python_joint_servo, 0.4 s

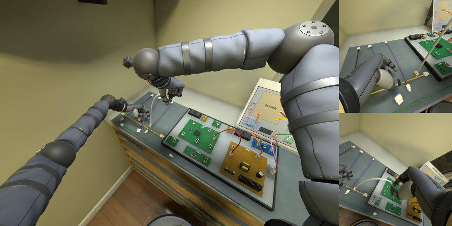R joints 112 15 -103 100 79 -101 122, 528 -50 290, 1 -1 -100, 75 -66 1, 1, tips 15 36 125, 15 59 127, 6 45 63, -10 43 56, -22 42 51. L joints 58 18 -52 44 99 -66 -25, 639 74 62, -39 -44 -80, -75 66 0, 14, tips 15 -26 125, 15 -67 125, 6 -44 74, -10 -40 66, -22 -39 60. Torso joints 792. Base. Camera 131 -9 625, 70 -8 -71, -11 -99 0
right.servo_j([1.959, 0.260, -1.793, 1.748, 1.372, -1.756, 2.126])
right.gripper.move(0.001)
right.move_thumb(0.015, 0.036, 0.125)
right.move_index(0.015, 0.059, 0.127)
right.move_middle(0.006, 0.045, 0.063)
right.move_ring(-0.010, 0.043, 0.056)
right.move_little(-0.022, 0.042, 0.051)
left.servo_j([1.010, 0.318, -0.906, 0.764, 1.723, -1.148, -0.436])
left.gripper.move(0.014)
left.move_thumb(0.015, -0.026, 0.125)
left.move_index(0.015, -0.067, 0.125)
left.move_middle(0.006, -0.044, 0.074)
left.move_ring(-0.010, -0.040, 0.066)
left.move_little(-0.022, -0.039, 0.060)
torso.move(0.792)
base.move(0.000, 0.000, 0.000)

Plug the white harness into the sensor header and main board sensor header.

right.gripper.move(0.000)
right.move_thumb(0.016, 0.047, 0.121)
right.move_index(0.018, 0.047, 0.123)
right.move_middle(0.006, 0.044, 0.064)
right.move_little(-0.021, 0.041, 0.051)
left.move_thumb(0.015, -0.027, 0.124)
left.move_middle(0.006, -0.044, 0.073)
left.move_little(-0.021, -0.039, 0.060)
